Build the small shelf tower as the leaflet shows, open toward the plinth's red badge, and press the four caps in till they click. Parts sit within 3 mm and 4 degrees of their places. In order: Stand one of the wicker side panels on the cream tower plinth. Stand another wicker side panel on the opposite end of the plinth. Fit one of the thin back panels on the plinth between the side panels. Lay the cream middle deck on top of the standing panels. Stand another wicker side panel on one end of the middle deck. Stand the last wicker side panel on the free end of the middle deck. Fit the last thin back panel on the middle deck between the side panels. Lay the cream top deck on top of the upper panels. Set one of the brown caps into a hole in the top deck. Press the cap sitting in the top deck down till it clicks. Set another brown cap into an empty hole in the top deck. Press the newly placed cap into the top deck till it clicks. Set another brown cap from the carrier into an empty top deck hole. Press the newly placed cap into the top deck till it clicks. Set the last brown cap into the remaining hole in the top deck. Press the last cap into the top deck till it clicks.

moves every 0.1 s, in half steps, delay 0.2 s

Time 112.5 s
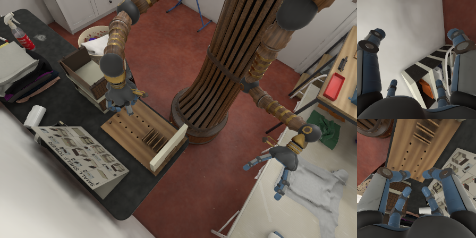C564 R458692356499600501413500451052t500464679i536500679m500536679r464500679e456642457 L619701275444557440497570571195t500610679i610500679m500390679r390500679e627699409

R602520436497530501500e557508432
R602524436497528501500e559506433
R601526437497524501500e561504434
R600526439498520499500e564500435
R592528442498514499500e563496442
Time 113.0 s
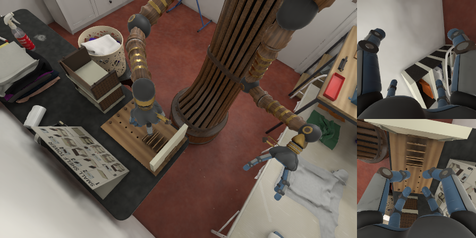C564 R484698339500600501403500476052t500464679i536500679m500536679r464500679e471644438 L619701275444557440497570571195t500610679i610500679m500390679r390500679e627699409

R579528451e557494450
R559524464e544496463
R537520478e531498477
R519514489e519500489
R508508497e509500495
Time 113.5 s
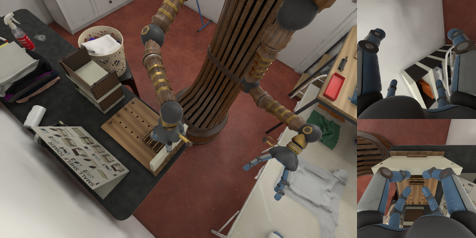C564 R510707321500600502401500490052t500464679i536500679m500536679r464500679e487643422 L619701275444557440497570571195t500610679i610500679m500390679r390500679e627699409

R504504502
hold
hold
hold
hold
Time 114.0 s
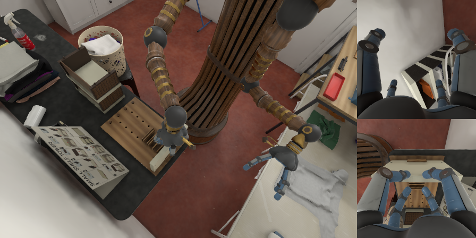C564 R512710319500600501401500489052t500464679i536500679m500536679r464500679e489643421 L619701275444557440497570571195t500610679i610500679m500390679r390500679e627699409

hold
hold
hold
R498498504
R497498505
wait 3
R501512503
R501526503
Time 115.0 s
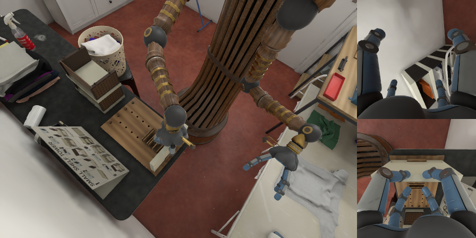C564 R512710320500600501401500489052t500464679i536500679m500536679r464500679e489644421 L619701275444557440497570571195t500610679i610500679m500390679r390500679e627699409

R501528503
R501522503
R501516503497500501500
R500512504
R500508504
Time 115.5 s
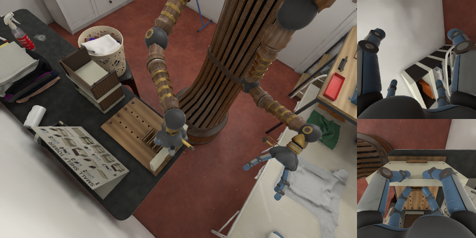C564 R512716320500600501401500489052t500464679i536500679m500536679r464500679e491646422 L619701275444557440497570571195t500610679i610500679m500390679r390500679e627699409

R501504503
R501502503
hold
R501498503
hold
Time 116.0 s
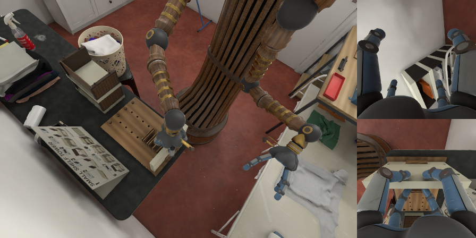C564 R512718320500600500401500489052t500464679i536500679m500536679r464500679e491647422 L619701275444557440497570571195t500610679i610500679m500390679r390500679e627699409

Rt500503500i498500500m500497500r503500500
Rt500505500i496500500m500495500r505500500
Rt500505500i495500500m500495500
Rt500505500i495500500m500495500r505500500
Rt500505500i495500500m500495500r505500500
Rt500501500i495500500m500494500r505500500
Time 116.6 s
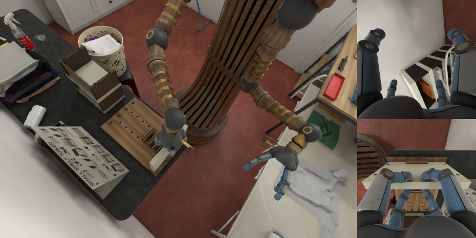C564 R512718320500600500401500489043t500469679i532500679m500532679r468500679e491647422 L619701275444557440497570571195t500610679i610500679m500390679r390500679e627699409

Ri498500500m500500499r501500500
Rt500509496i489500495m500488494r512499495
Rt500518491i478501487m500477487r523499487
Rt500524487i470501482m501469482r531499481
Rt500521488i473503484m503471483
Ri477505487m506473484r528495483
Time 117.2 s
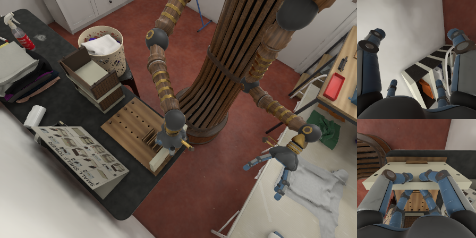C564 R512718320500600500401500489032t500474678i524498676m497526677r473502678e491647422 L619701275444557440497570571195t500610679i610500679m500390679r390500679e627699409

R500494504500500500500i479506488r527493484
R500482504m507473485r527492484
R501466503
R499448502i479508488m508473485r527491484e489478490
R497436505499496502500e483476494
R495436515489484510500r527490483e467492518
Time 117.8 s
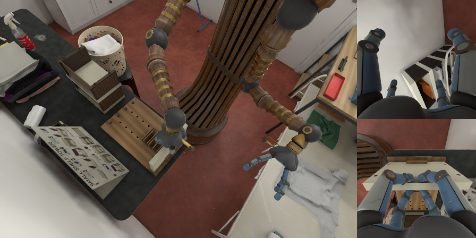C564 R512715320500600500401500490030t500475677i522496676m496525677r475504677e490646422 L619701275444557440497570571195t500610679i610500679m500390679r390500679e627699409

R490446531479470521500e452510544
R481456549475464528500t499519489i479510487m509474484r527488483e443518564
R473460560475462530500e438518574
R465460572476458535500e431512584
R457460581477456542500t499519489i479512487r527486483e426504593
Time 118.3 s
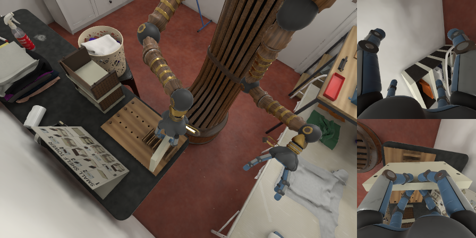C564 R509700325487598485405483472030t500475677i522496676m497525677r475504677e479647432 L619701275444557440497570571195t500610679i610500679m500390679r390500679e627699409

R450458591477458549500e422492602
R443460597479460552500e419478610
R438464601483462554500t499520489i479513487m510474484r527485483e419460610
R434468601486466557500e420444610
R432472600486470557500t499519489i479514487m511474484r527483483e431434607
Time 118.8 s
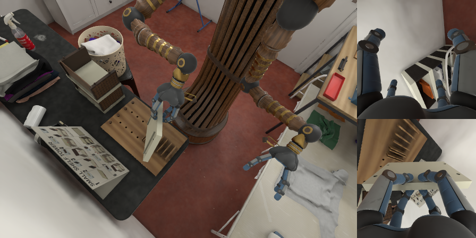C564 R496689346462580453439440448030t500475677i522496676m497525677r475504677e458647460 L619701275444557440497570571195t500610679i610500679m500390679r390500679e627699409

R428474599488474557500e440426602
R426478598491478556500e449422597
R425480597493482556500t499520489i479516487m512474484r527482482e461426590
R424484594492486554500t499520489e471430584
R420488593493490552500t499520489r527481482e478434578
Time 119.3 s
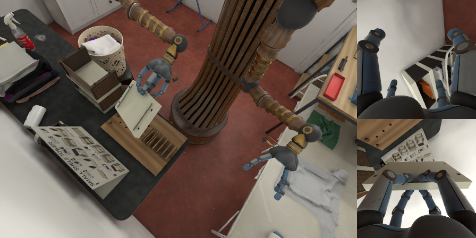C564 R476680373444546431495415447030t500475677i522497676m497525677r475503677e440628490 L619701275444557440497570571195t500610679i610500679m500390679r390500679e627699409

R418490592494492550500t499520489i479517487m513473484e485438573
R417494589494496546500t499520489e491450569
R420496584494498539500t498520489i479518487e502472579
R424498575496500531500t498520488m514473483e519504609
R431500569495500524500t498520488e535526634
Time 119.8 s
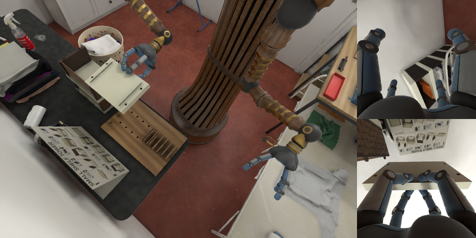C564 R454676398438514423541421453030t500475678i523497676m497525677r475503677e435610512 L619701276444557440497571571195t500610679i610500679m500390679r390500679e627699409

R425504573497500516500t498520489e543516633
R416508577t498520489m515473483e538486616
R409512578t498520489e535474594
R406516575498500499500t498520489e539484585
R413522567t498520489e552512589
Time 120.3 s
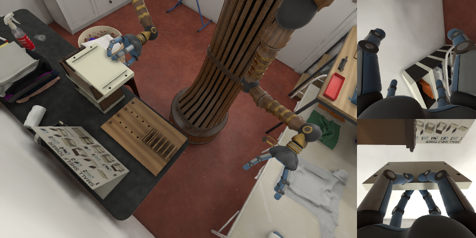C564 R433677419437500422555430455030t500475677i523497676m497525677r475503677e443610545 L619701276444557440497571571195t500610679i610500679m500390679r390500679e627699409

R422526560t498520489m516473483e564538588
R440528547t498520488e559550566
R458528531t498520489e545546541
R480526515t498520489m516473483e532542522
R494522504t498520489e523538511
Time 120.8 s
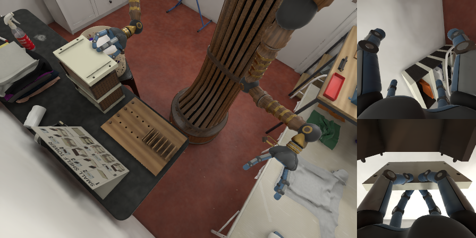C564 R410684436437500422555429456031t500475677i523497676m497525677r475503677e457614568 L619701276444557440497571571195t500610679i610500679m500390679r390500679e627699409

R503514499t498520489m517473483e519532507
R504506500t498520489e518526509
R504500500t498520489e514516509
Rt498520489i479519487
Rt498520489m517473483
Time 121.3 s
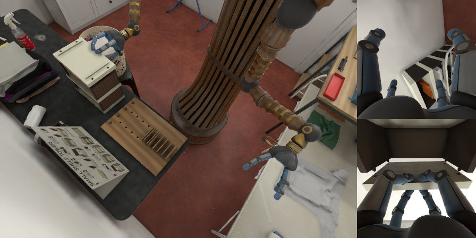C564 R407690439437500422555429455031t500475677i523497676m498525677r475503677e464623572 L619701276444557440497571571195t500610679i610500679m500390679r390500679e627699409

Rt498520489m518473483
Rt498520489
Rt497520488
Rt497520488
Rt497520488m518473482
Rt497520488
Rt497520488
Rt497520489
R504496495t497520489
Rt497520488
Rt497520488
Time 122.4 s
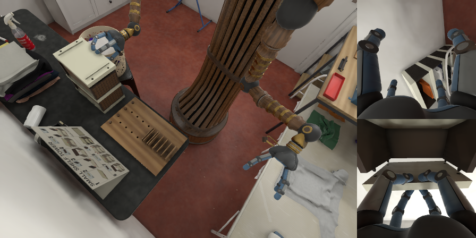C564 R407690438437500422555429455031t500475677i523497676m498525677r475503677e465624572 L619701276444557440497571571195t500610679i610500679m500390679r390500679e627699409

R502498501499500502500t497520488
Rt497520488
Rt497520488
R501502498497498501500t497520488e510516503
R498508499495498502500t497520488e514526502
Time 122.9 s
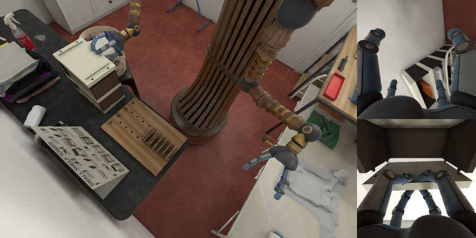C564 R407690438437500422555429455031t500475677i523497676m498525677r475503677e465624572 L619701276444557440497571571195t500610679i610500679m500390679r390500679e627699409

R497510501495498502500t497520488e515528501
R498510499496498500500t497520488e515526501
R500510500t497520488
R502510501497500501500t497520488
R503510499t497520488
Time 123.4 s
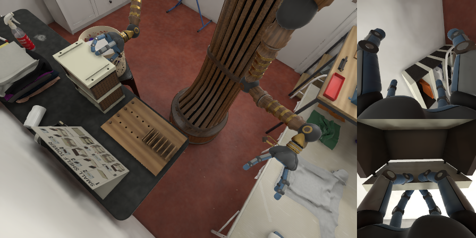C564 R406693438438498421556428459031t500475677i523497676m498525677r475503677e468629573 L619701276444557440497571571195t500610679i610500679m500390679r390500679e627699409

R503508499t497520488
R502506501t497520488
R503504499t497520488
Rt497520488
Rt497520488
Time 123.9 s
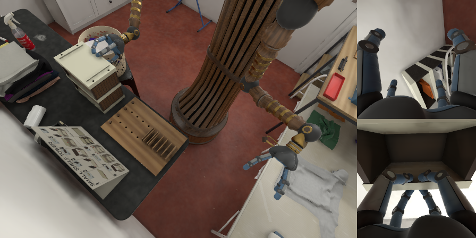C564 R406696438439497421556428459031t500475677i523497676m498525677r475503677e468632572 L619701276444557440497571571195t500610679i610500679m500390679r390500679e627699409

Rt497520488
Rt497520488
Rt497520488
Rt496520488
Rt496520488
Rt496520489
R502500501500500500500t498513493i484511492m510480489r519489489
Rt499503498i496503498m503495498r505497498
Rt500499500i501500500m500501500r499500500
Rt500499500i502500500m501501500r499499500
R503498499t500498500i502501500m501502500r499499500
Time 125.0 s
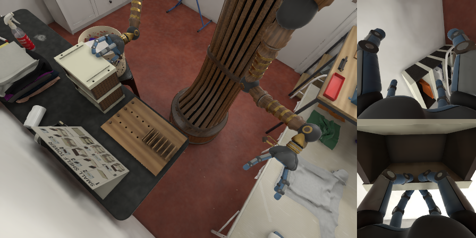C564 R406696438439497421556428459031t500475677i523497676m497525677r475504677e468632571 L619701276444557440497571571195t500610679i610500679m500390679r390500679e627699409

R503498499t500498500i503501500m502502500r498498500
Rt500492500i509502501m503508500r492497500
Rt500484501i517503502m504516501r484495501
Rt500482501i520503502m503522500r477495500
Rt500482501i520502502m501520501r480498501
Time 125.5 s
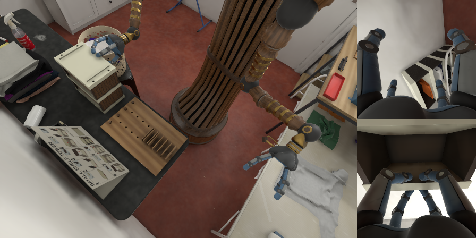C564 R406696438439497421556428459040t500470677i527497676m497530678r470504678e468632571 L619701276444557440497571571195t500610679i610500679m500390679r390500679e627699409

Rt500483501i519501501m500518501r482500501
Rt500488500i514500500
Rm500506500
hold
R508498506
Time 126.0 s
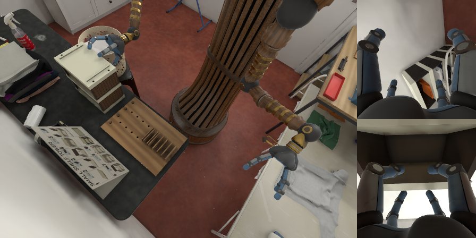C564 R406696438439497421556428459096t500442679i556500679m500557679r443500679e468632571 L619701276444557440497571571195t500610679i610500679m500390679r390500679e627699409

R521498526
R535500543
R538500549
R537498544
R526498530
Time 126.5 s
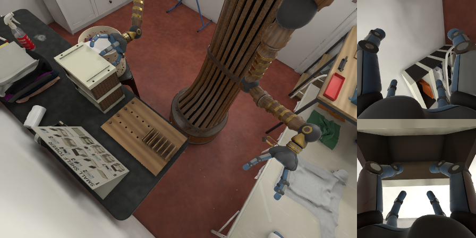C564 R410697443438497421556428459100t500440679i560500678m500559679r441500679e471631575 L619701276444557440497571571195t500610679i610500679m500390679r390500679e627699409

R515500516
R508500506
R506498505
hold
hold
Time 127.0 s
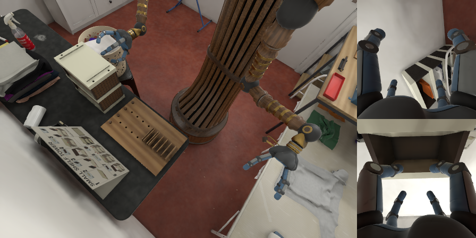C564 R416697450439497421556428459100t500440679i560500678m500559679r441500679e475628580 L619701276444557440497571571195t500610679i610500679m500390679r390500679e627699409

hold
hold
Rt500499500i502500501m500501500r498500500
Rt500490503i517500503m500510502r486500502
Rt500474505i541500503m500527504r455500501
Rt500462502i571500485m500536502r435500490
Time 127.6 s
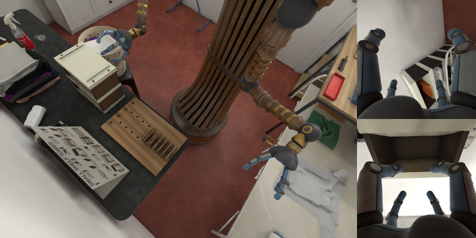C564 R416697451439497421556428459101t500439679i561500679m500560679r439500679e475628581 L619701276444557440497571571195t500610679i610500679m500390679r390500679e627699409

Rt500466498i565500477m500534498r441500483
Rt500477496m500526496r457500479
Rt500489497i518500488
Rt500494498r488500491
Ri504500497
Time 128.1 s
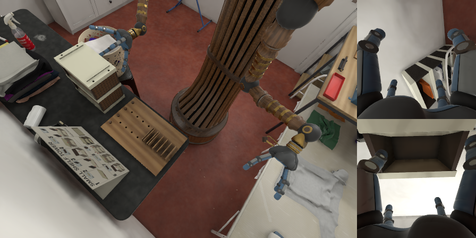C564 R416697451439497421556428459193t500393680i641500662m500606680r362500664e475628581 L619701276444557440497571571195t500610679i610500679m500390679r390500679e627699409

R504494495503500495500t500509500m500497500
R512482484504502478500t500514500m500491500
R523470471507504461500t500512500m500489500
R530468466509504458500t500507499m500490499e505470518
R531470464508504460500t500505500m500490500e488464506
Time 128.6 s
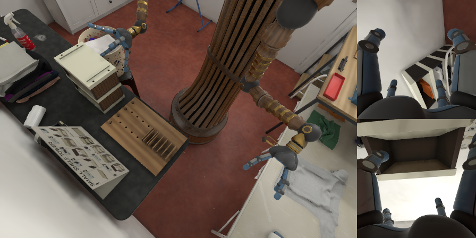C564 R417695448438506422546423457182t500401679i646500657m500603680r354500658e475625582 L619701276444557440497571571195t500610679i610500679m500390679r390500679e627699409

R531472464507504461500t500504500m500489500e453440482
R529476463509506462500t500505500m500488500e423416457
R528478460510510460500t500507500m500489500
R531476457511512459500t500507500m500489500
R533476458511512459500t500507500m500489500
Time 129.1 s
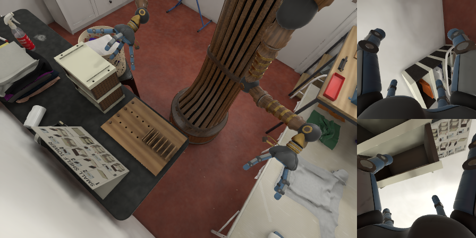C564 R424689439441532426516415450159t500409679i646500657m500587679r354500658e467611580 L619701276444557440497571571195t500610679i610500679m500390679r390500679e627699409

R534474456514516458500t500507500m500489500e423400406
R535474455514518458500t500508500m500488500e427396389 Le500500500
R534476452515520459500t500508500m500488500
R532478451517522459500t500508500m500488500
R534478452517524459500t500508500m500488500
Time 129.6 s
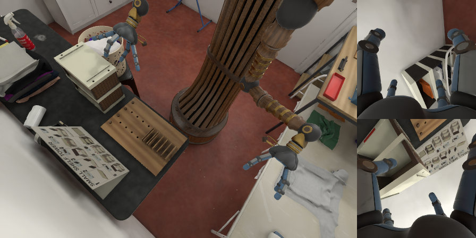C564 R434683427452564440471424443127t500422679i646500657m500568679r354500658e446586557 L619701276444557440497571571195t500610679i610500679m500390679r390500679e627699409

R534478452517524459500t500510500m500488500e475408381
R531480453521526461500t500512500m500487500
R531482453522528464500t500512500m500487496
R529484454521530466500t500512500m500487491
R527486453523532467500t500512500m500489489e490502420
